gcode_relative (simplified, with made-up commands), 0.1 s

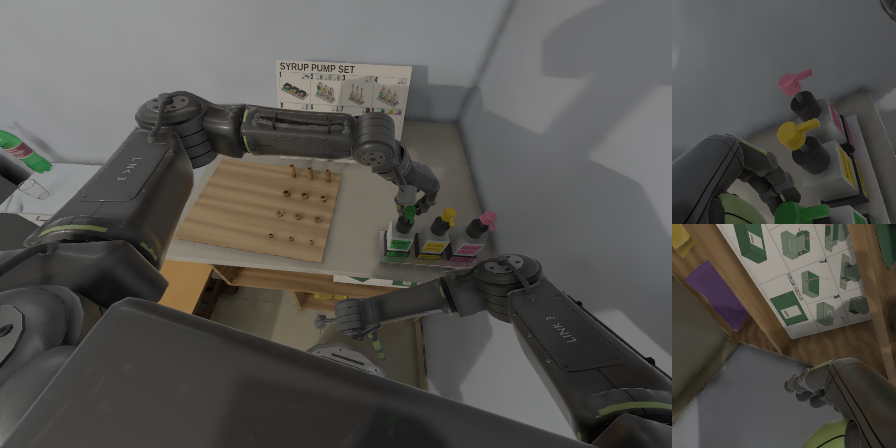R 241 -77 687, -35 -56 -75, 91 -4 -40, 96, tips 15 -12 123, 21 106 124, 4 106 125, -13 107 122, -28 104 102. L 456 -49 980, -1 -2 -100, -51 86 -2, 18, tips 15 -29 124, 24 -62 124, 6 -60 124, -10 -43 55, -22 -42 51. Base. Head 16 56. Camera 90 20 1422, 53 15 -83, 28 -96 0

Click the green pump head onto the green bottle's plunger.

T2 G91 G1 X0.0 Y0.0 Z0.0 A0.0 B0.0 C0.0 S2.7
